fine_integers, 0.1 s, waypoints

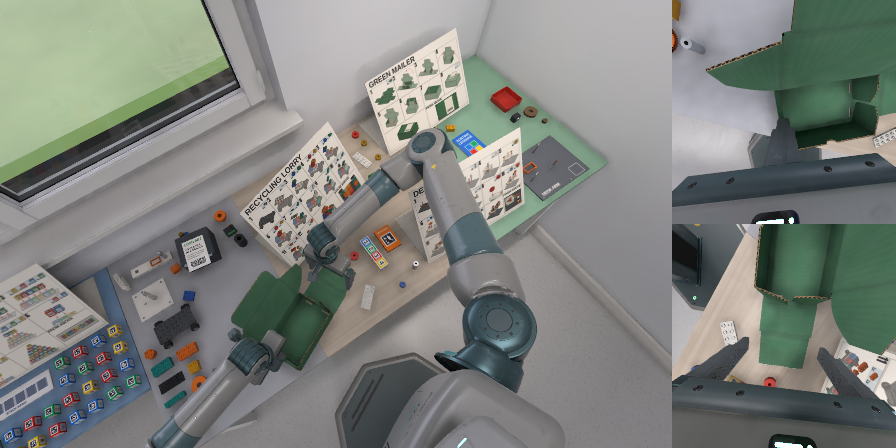R 480 -264 82, -2 8 -100, 100 3 -2, 128. L 469 20 92, 0 -10 -99, 3 -99 10, 0. Base. Camera 211 -48 1197, 29 -31 -91, -84 -54 -8
47958,-26439,8151,-21410,-22059,-652,12752,46915,2039,9247,30397,447,15,0,0,0,0

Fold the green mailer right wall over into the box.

48199,-27626,3700,-21835,-22525,-40,12800,46887,2056,8557,30535,469,-15,0,3,2,-4
